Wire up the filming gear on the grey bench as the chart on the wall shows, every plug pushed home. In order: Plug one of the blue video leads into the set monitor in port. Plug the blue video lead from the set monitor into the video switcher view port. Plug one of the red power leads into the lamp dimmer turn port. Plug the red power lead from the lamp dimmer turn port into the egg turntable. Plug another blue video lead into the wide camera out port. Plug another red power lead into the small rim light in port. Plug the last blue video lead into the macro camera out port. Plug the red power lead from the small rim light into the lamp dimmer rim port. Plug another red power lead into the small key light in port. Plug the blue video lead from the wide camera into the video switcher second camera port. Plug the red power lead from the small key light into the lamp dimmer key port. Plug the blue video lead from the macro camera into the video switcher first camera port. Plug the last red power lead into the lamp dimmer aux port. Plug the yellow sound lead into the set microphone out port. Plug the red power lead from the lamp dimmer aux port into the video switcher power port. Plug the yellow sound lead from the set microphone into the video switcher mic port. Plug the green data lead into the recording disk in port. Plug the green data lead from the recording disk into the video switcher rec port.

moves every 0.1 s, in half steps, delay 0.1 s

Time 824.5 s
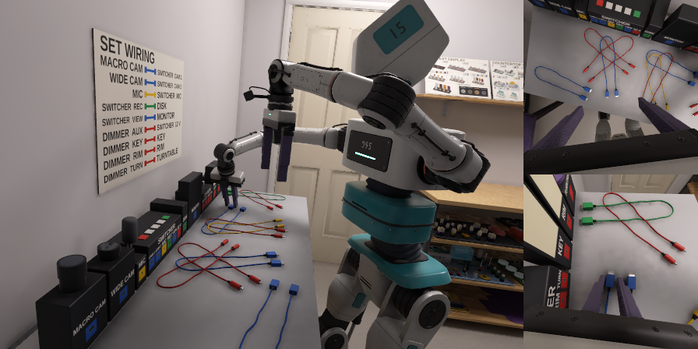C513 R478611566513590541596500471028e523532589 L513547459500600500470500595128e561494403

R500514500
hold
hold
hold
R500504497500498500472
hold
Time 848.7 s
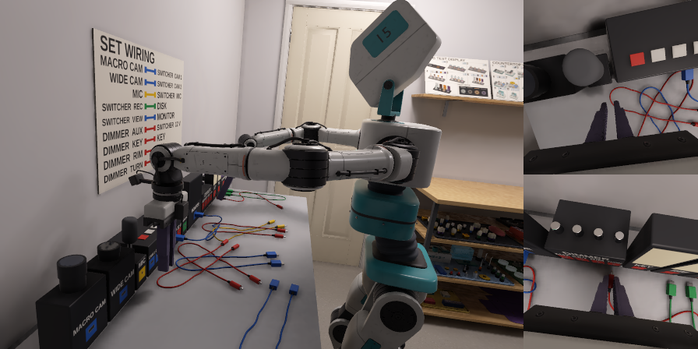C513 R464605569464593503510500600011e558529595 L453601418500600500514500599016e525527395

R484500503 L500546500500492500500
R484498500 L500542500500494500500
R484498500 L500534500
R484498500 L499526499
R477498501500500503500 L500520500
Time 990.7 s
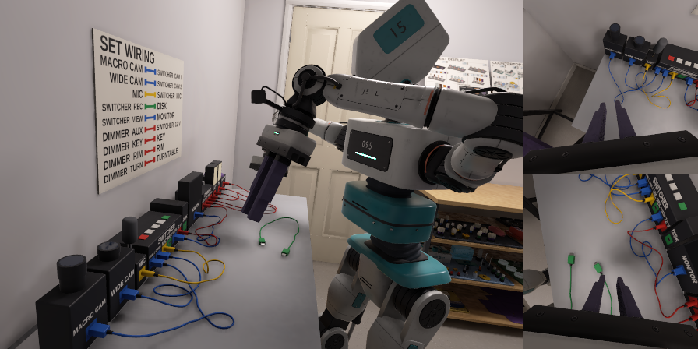C513 R507590501485594469410500543028e528512595 L501552388466593485459500591021e592499368

R517524461491438502500e484512482
R515520466493444501500
R512516474494458500500
R508510485494474500500
R505504493497488500500
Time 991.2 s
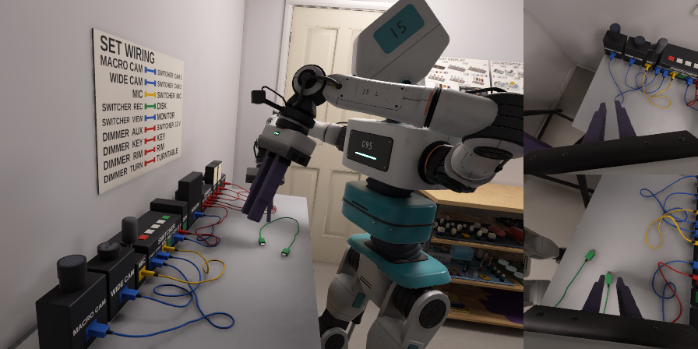C513 R511596491504591459400500490028e523516590 L501552388466593485459500591021e592499368

hold
hold
hold
R500510500
R500524500
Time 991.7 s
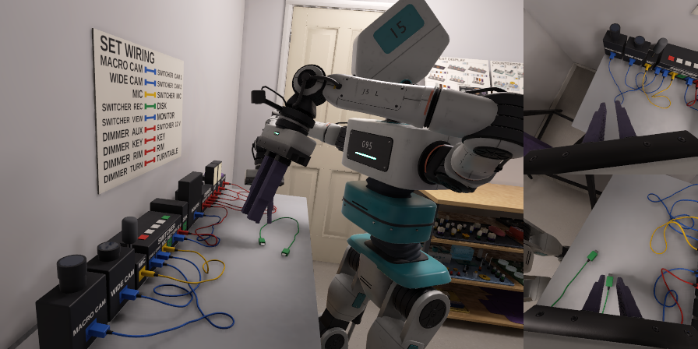C513 R511597490507591458401500485028e523517589 L501552388466593485459500591021e592499368

R500536500
R500542500
R501546499
R500544500e492510488
R499534499
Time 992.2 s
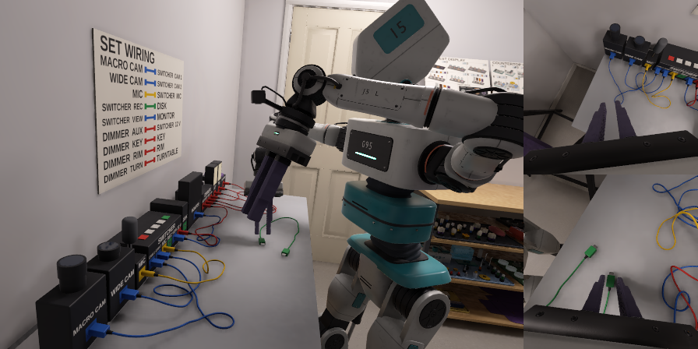C513 R512608490507591458401501485028e521521588 L501552388466593485459500591021e592499368

R499524499499500501500
R500520500
R499514501
hold
R500504500
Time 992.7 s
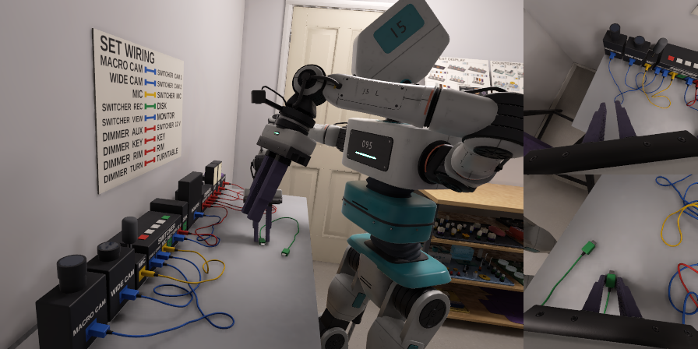C513 R512613490506590458401500485028e520523586 L501552388466593485459500591021e592499368

hold
hold
R500504500500500500472
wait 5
R500496500
R500480500
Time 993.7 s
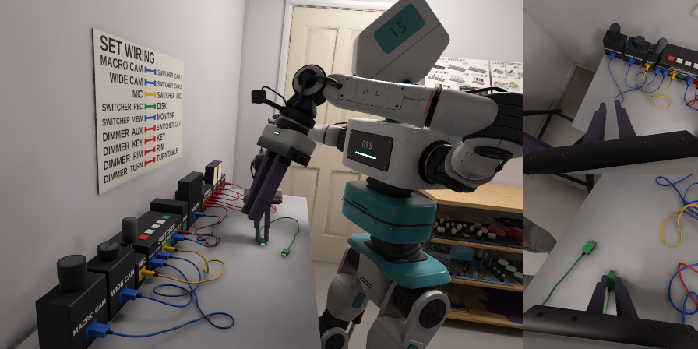C513 R512613490507590458401500485019e521523586 L501552388466593485459500591021e592499368

R493454498500508500500
R482432497500522500500
R466436495500538500500
R451462493500556500500e500472494
R441482491500566500500e493478483
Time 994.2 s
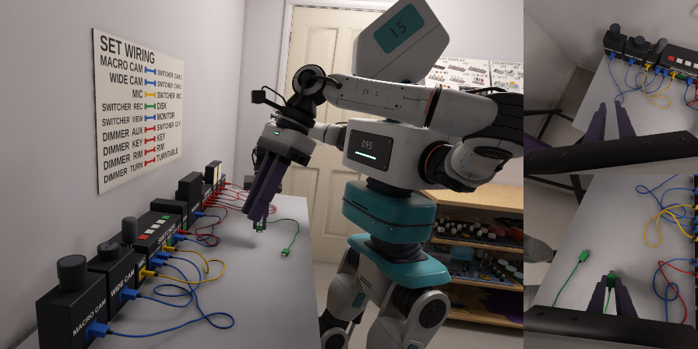C513 R508601489499590457400500501019e522518589 L501552388466593485459500591021e592499368

R438492493500568500500e487484474
R439496495500570500500e484486466
R441496496500570500500
R442496498500570500500
R442496498500572500500
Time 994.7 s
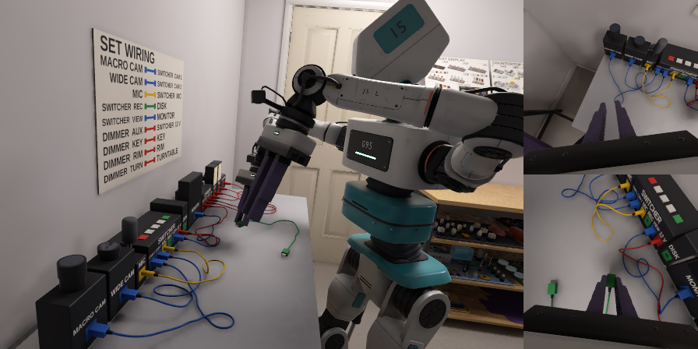C513 R491598488474591467421500561019e519514581 L501552388466593485459500591021e592499368

R442496498500572500500e478490439
R445496498500570500500
R445496498499568501500
R445498501499568501500
R440510502500560500500
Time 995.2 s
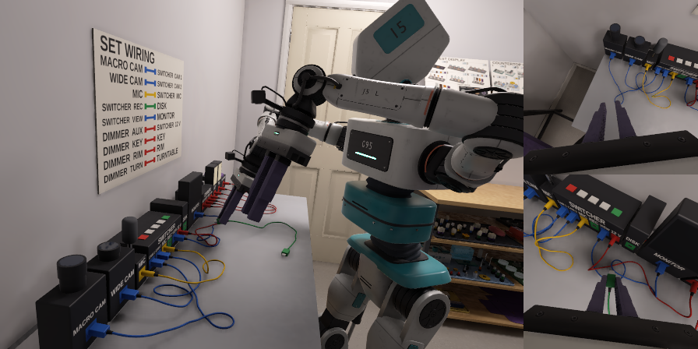C513 R475597487459591490476500597019e513513565 L501552388466593485459500591021e592499368

R436528503500542500500e489518445
R445536504501522501500
R460532503500508503500
R479520503
R491508502
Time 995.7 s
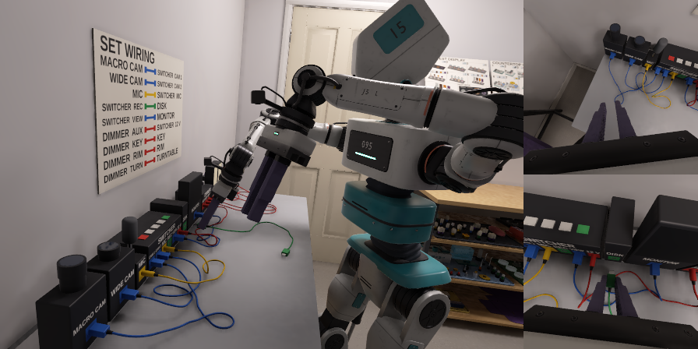C513 R461603488458591505511500599019e510518552 L501552388466593485459500591021e592499368

hold
hold
R486500502500500503500
R473500503500500506500
R474500504
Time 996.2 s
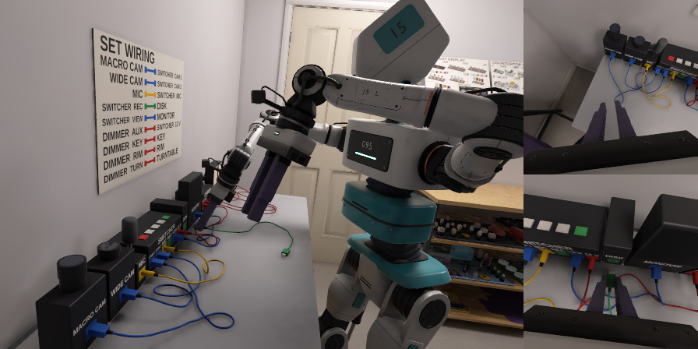C513 R458604488457590504510500599019e510519553 L501552388466593485459500591021e592499368

R481500503
R484500500
R486500499501500501500
R487498501
R484496503
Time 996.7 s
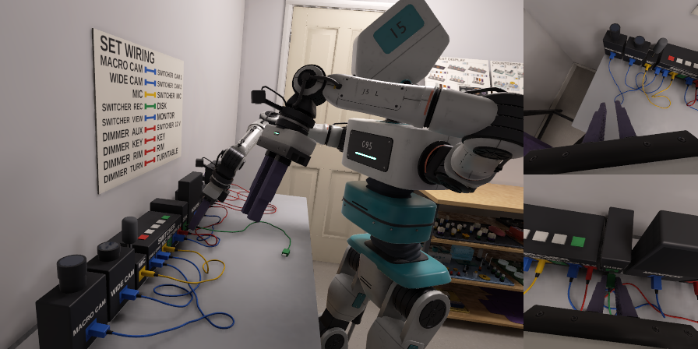C513 R453605489455589505510500599019e510520551 L501552388466593485459500591021e592499368

R476496503
R466496504
R469496504
R479496503
R491496502e501490504
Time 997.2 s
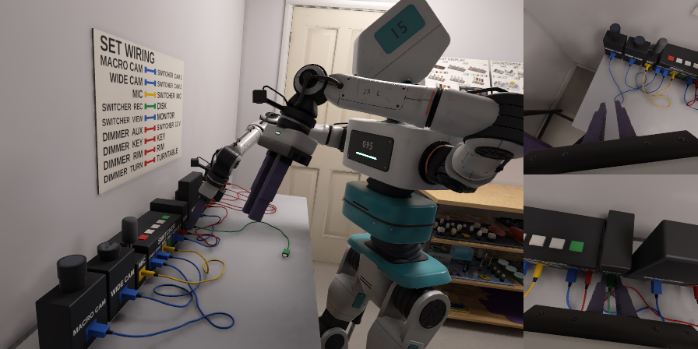C513 R451605489457590505510499599019e510521550 L502552388465593485459500591021e592499368

R501498501
R503498500
R503498500
hold
hold
R503496500500500500510
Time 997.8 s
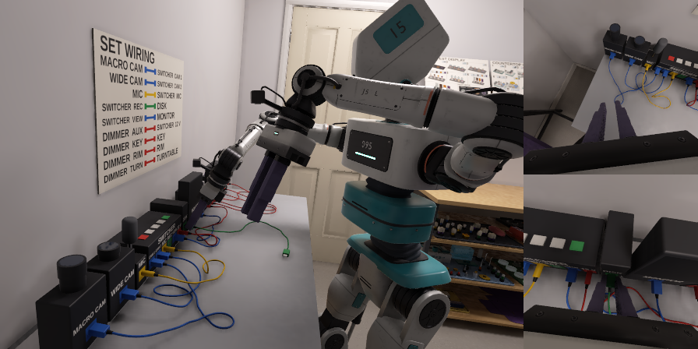C513 R451605489455589505510500599019e510520551 L501552388466593485459500591021e592499368

R503496500500500500509
hold
hold
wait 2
R503494500
R508480501
